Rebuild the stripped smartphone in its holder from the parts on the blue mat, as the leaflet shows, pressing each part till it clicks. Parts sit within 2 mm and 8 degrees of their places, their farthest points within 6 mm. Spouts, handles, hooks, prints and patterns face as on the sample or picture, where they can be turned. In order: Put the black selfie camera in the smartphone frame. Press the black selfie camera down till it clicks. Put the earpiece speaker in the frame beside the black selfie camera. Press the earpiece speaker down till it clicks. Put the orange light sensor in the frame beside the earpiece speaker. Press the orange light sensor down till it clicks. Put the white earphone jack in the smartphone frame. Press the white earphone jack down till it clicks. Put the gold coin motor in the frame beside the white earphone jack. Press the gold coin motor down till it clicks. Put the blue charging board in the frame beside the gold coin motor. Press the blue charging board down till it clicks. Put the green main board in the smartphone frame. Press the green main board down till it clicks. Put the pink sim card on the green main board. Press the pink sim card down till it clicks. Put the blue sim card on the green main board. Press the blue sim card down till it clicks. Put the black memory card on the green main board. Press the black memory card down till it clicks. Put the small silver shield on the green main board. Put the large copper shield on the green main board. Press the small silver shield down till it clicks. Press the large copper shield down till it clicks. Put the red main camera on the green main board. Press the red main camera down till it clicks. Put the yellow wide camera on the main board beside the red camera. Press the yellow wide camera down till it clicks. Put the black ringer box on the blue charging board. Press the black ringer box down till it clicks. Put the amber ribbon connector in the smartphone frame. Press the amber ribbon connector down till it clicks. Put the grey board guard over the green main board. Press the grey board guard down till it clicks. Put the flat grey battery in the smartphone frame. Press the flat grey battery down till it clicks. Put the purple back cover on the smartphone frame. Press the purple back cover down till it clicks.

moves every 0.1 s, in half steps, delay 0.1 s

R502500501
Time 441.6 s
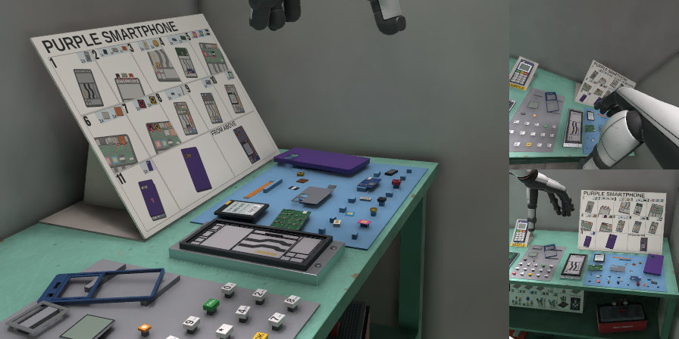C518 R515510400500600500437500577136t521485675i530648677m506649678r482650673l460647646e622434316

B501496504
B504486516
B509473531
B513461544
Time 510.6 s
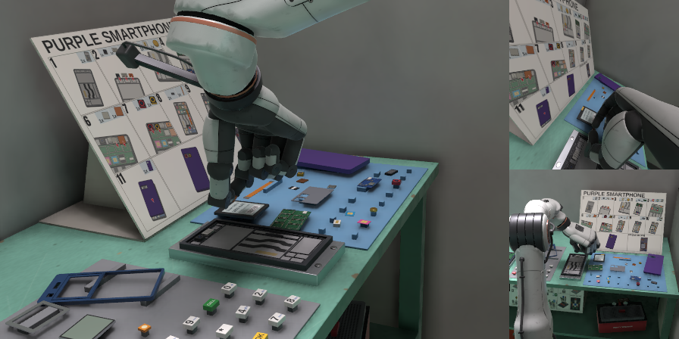C518 R486574443485598511546497589000t524552654i526580657m509563596r486558585l470557578e582489380

R475520482499510501500
R492516494
R500508500499500501500
hold
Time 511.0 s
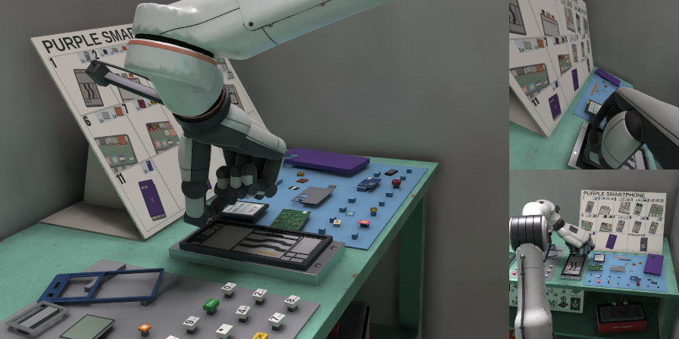C518 R482578441485598512551497586000t524552654i526580657m509563596r486558585l470557578e577492380

hold
R503498500
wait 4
R504498502
hold
hold
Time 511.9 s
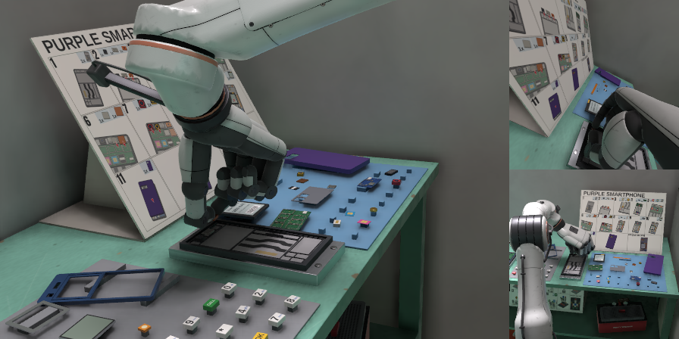C518 R482578441485598511551498586000t524552654i526580657m509563596r486558585l470557578e578492380

hold
R503502500
R503508500
R503512500
R503512500
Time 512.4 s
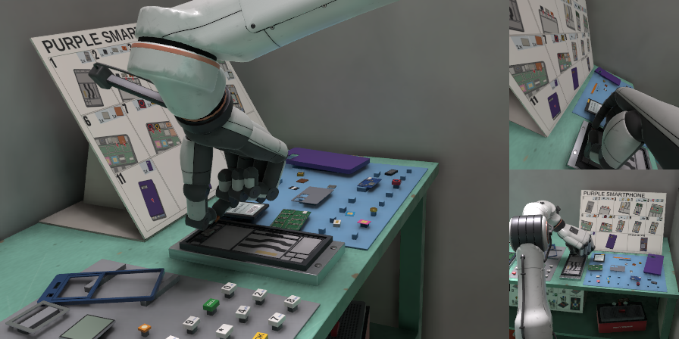C518 R482579441485598511551498586000t524552654i526580657m509563596r486558585l470557578e578492380

hold
hold
hold
Ri500498499
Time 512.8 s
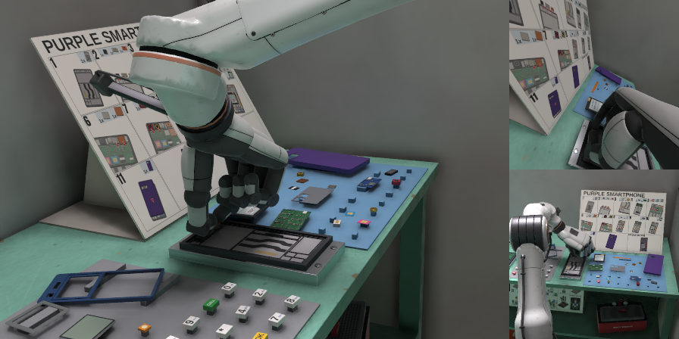C518 R483581441485598511550498586000t524552654i526580657m509563596r486558585l470557578e577492380

Rt500501500i500499500
Rt500499500i500501500
Rt500498500i500502500
Rt500497500i500503500
hold
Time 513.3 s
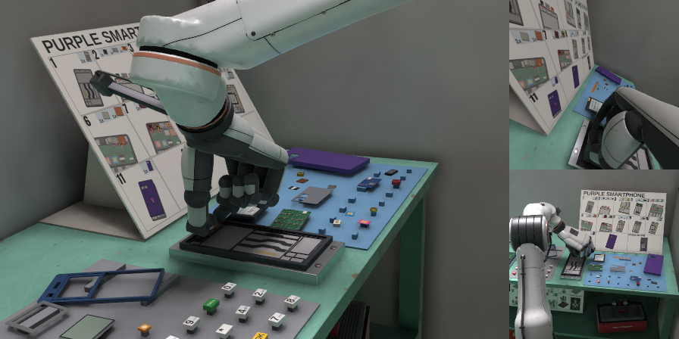C518 R483581441485598511551498586000t524551654i526581657m509563596r486558585l470557578e577492380

hold
hold
R501492501t500498501
R500482500499500499500
R496464490496500496500t500501500i500501500m500500503r500500503l500500502
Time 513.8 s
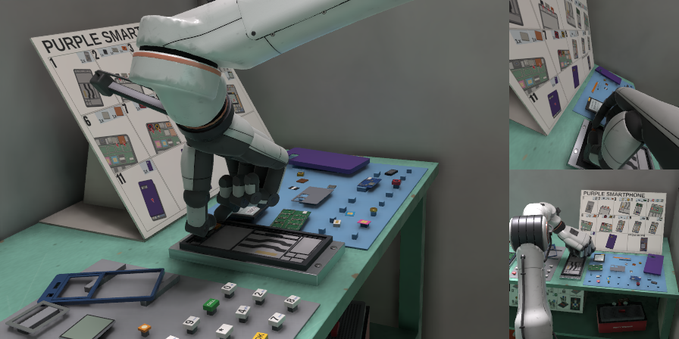C518 R483580441485598511550498586003t524549654i526583657m509563596r486558585l470557578e577492380

R488450479492500494500t500501500l501498503
R478456457487500490500m500500503l501498504
R469472438483500485500m500500503r500500503l501499504
R469486438483500485500m500500503
